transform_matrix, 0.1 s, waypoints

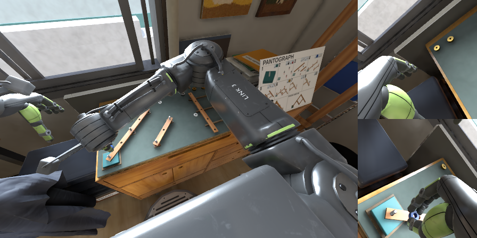R 370 144 92, 0 -1 -100, 90 44 0, 8, tips 15 33 124, 24 54 125, 6 58 125, -10 43 56, -22 42 51. L 440 252 206, 0 0 -100, -100 0 0, 96, tips 15 12 123, 21 -106 124, 4 -106 125, -13 -107 122, -28 -104 102. Base. Head -21 51. Camera 93 -25 500, 58 -23 -78, -36 -93 0
right matrix: -0.437 0.899 0.000 0.370 0.899 0.437 -0.010 0.144 -0.009 -0.004 -1.000 0.092; gripper: 0.008; thumb: 0.015 0.033 0.124; index: 0.024 0.054 0.125; middle: 0.006 0.058 0.125; ring: -0.010 0.043 0.056; little: -0.022 0.042 0.051
left matrix: -0.001 -1.000 -0.002 0.440 -1.000 0.001 -0.002 0.252 0.002 0.002 -1.000 0.206; gripper: 0.096; thumb: 0.015 0.012 0.123; index: 0.021 -0.106 0.124; middle: 0.004 -0.106 0.125; ring: -0.013 -0.107 0.122; little: -0.028 -0.104 0.102
base: 0.000 0.000 0.000
head: -0.372 0.890

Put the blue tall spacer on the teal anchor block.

right matrix: -0.471 0.882 0.000 0.364 0.882 0.471 -0.007 0.160 -0.006 -0.003 -1.000 0.091; gripper: 0.000; thumb: 0.016 0.044 0.121; index: 0.023 0.049 0.124; middle: 0.006 0.051 0.123; little: -0.021 0.041 0.052
left matrix: -0.001 -1.000 -0.001 0.440 -1.000 0.001 -0.002 0.252 0.002 0.001 -1.000 0.206
head: -0.370 0.891
